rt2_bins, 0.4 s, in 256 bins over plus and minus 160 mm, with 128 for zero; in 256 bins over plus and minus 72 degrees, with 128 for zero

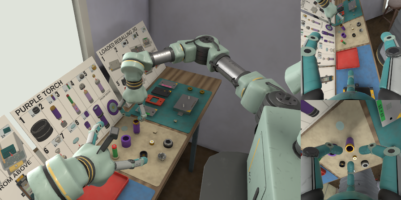R 514 -344 94, 0 0 -100, -96 -29 0, 42, tips 0 -29 133, 25 14 133, -25 14 133. L 450 22 282, -3 -80 -60, -100 0 5, 142, tips 0 82 147, 71 -41 147, -71 -41 147. Camera 233 420 794, 22 -76 -61, -96 -27 -1

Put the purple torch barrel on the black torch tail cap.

0 128 128 127 128 128 142 179 128 128 128 128 128 128 128 128 128 128 128 128 128 128 128 0 128 128 128 128 128 128 128 128 128
